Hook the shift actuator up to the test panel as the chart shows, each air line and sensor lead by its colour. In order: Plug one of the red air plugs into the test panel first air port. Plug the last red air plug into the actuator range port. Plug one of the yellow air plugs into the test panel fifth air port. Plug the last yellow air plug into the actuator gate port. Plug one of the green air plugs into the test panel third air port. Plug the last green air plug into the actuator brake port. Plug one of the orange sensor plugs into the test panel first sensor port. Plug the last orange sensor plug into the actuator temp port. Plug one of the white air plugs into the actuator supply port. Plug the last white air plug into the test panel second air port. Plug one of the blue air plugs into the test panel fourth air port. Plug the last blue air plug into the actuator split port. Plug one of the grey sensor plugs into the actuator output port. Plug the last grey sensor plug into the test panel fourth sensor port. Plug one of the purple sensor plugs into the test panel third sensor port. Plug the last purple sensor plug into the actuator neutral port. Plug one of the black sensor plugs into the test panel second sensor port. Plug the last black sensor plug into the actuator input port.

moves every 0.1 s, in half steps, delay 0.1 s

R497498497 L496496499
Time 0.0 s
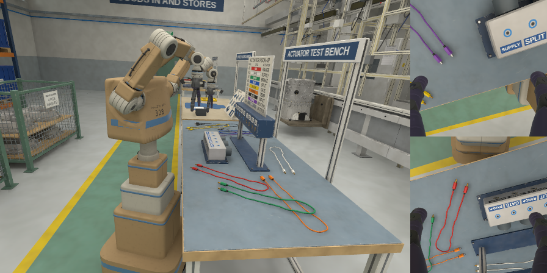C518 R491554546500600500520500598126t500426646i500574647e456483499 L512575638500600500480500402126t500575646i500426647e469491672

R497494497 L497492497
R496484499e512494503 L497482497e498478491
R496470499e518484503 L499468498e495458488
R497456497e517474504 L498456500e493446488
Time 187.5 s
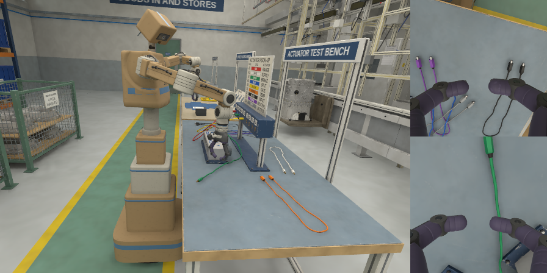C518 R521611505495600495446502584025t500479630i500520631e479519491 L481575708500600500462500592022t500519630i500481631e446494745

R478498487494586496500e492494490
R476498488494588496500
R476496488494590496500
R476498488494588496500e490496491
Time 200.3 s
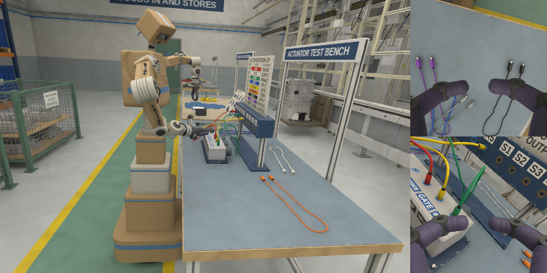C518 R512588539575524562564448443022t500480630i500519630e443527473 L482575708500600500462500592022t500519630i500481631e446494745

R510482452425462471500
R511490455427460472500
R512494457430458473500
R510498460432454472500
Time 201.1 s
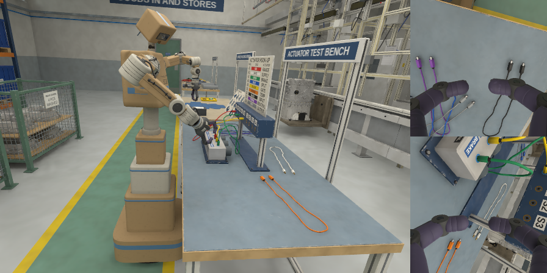C518 R517588520551562559525423559022t500480630i500519630e436509469 L481575708500600500462500592022t500519630i500481631e446494745

R513514472442438477500
R514516475445436478500
R515520477447434479500
R516522481451432482500
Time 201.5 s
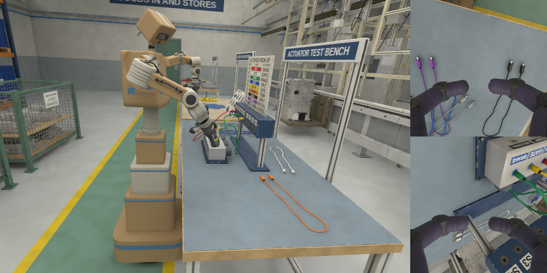C518 R520592514538577551480453586022t500480630i500519630e443513470 L481575708500600500462500592022t500519630i500481631e446494745

R517522483452428486500
R520522486455428487500e575520529
R522524492456426491500e585510539
R528526496457424493500
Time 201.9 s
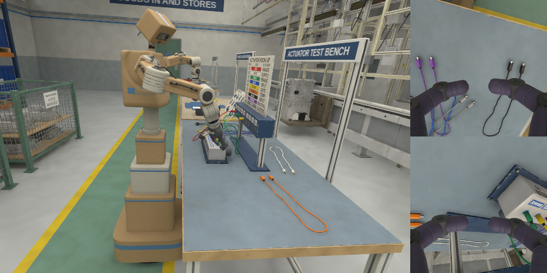C518 R524598510521589540433484572022t500480630i500519630e458517476 L481575708500600500462500592022t500519630i500481631e446494745

R533528503456424497500
R538528511456424502500
R541524519456432504500
R529514515471458502500
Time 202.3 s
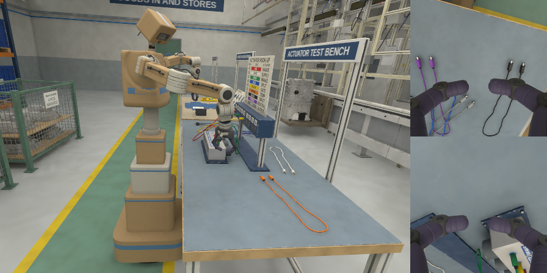C518 R532604511505598519404499530022t500480630i500519630e478518491 L482575708500600500462500592022t500519630i500481631e446494745

R511504507485484501500
hold
R496498500
R496498501500500500500 B500499500
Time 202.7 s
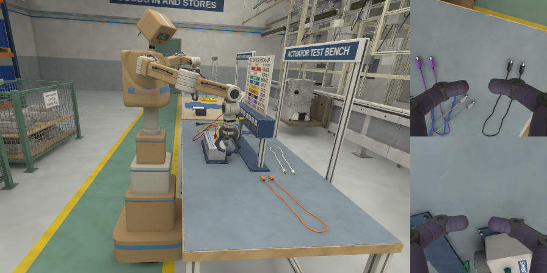C518 R534605511503599513403500523022t500480630i500519630e482518494 L481575708500600500462500592022t500519630i500481631e446494745

R498498501 B499494504
B499485512
B499474520
B498464527
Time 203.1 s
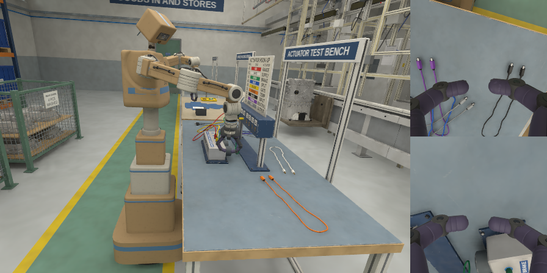C518 R536604511503599513402500520022t500480630i500519630e484518492 L479576706500600499460501591022t500519630i500481631e444494742

B497455535
B497447541
B498441545
B498437548
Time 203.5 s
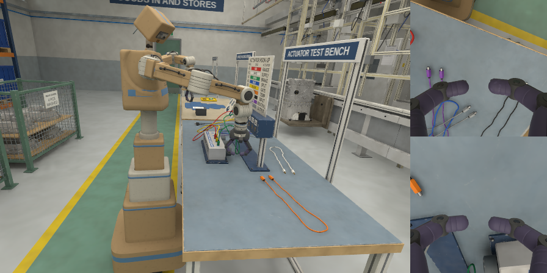C518 R549605503501599514400500508022t500480630i500519630e501518478 L469575689500600499449501586022t500519630i500481631e429494720

B497435550
R498498500 B497434551
B498437549
B498440546
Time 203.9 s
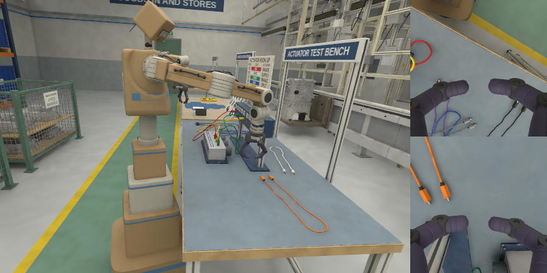C518 R566605496499599514400500493022t500480630i500519630e522518465 L459575669500600500437500577022t500519630i500481631e415494694

B497446541
B497454535
B498464528
B499475519
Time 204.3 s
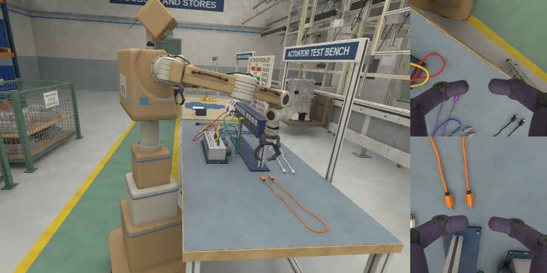C518 R579605493497599514402500483022t500480630i500519630e538518457 L454575653500600500429500570022t500519630i500481631e407494674

B499486511
hold
hold
hold
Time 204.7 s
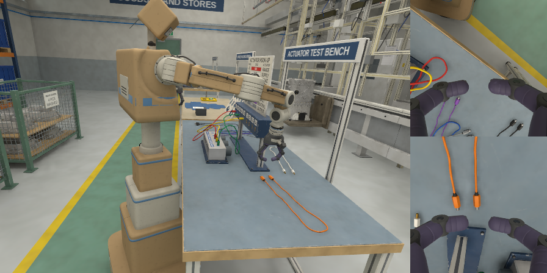C518 R581605493497599513402500481022t500480630i500519630e541518456 L453575651500600500427500569022t500519630i500481631e405495670

hold
hold
hold
hold
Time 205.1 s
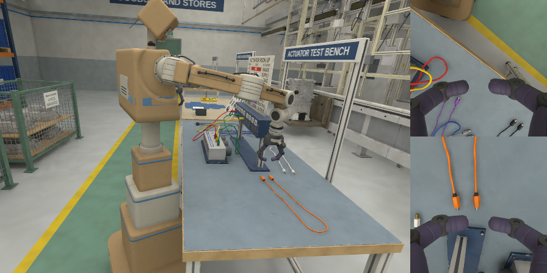C518 R581605493497599513402500481022t500480630i500519630e541518456 L453575651500600500427500569022t500519630i500481631e406494670

R495522510t500499500i500502500
R497546520500498500500
R496562526
R496564526500498498500
